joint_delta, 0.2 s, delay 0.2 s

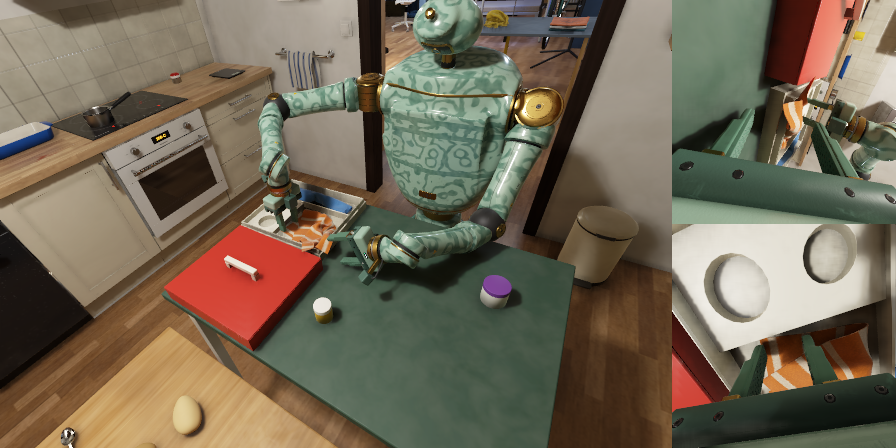R joints 96 60 -98 103 -123 95 109, 488 -325 27, 1 0 -100, -100 8 -1, 44. L joints 45 -3 -25 77 95 -90 -122, 537 -100 56, 1 -91 -42, 1 -41 91, 70. Torso joints 285. Base. Camera 1042 295 681, -61 -47 -64, -54 83 -10

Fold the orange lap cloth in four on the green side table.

L513475491468477519489500 B500500500
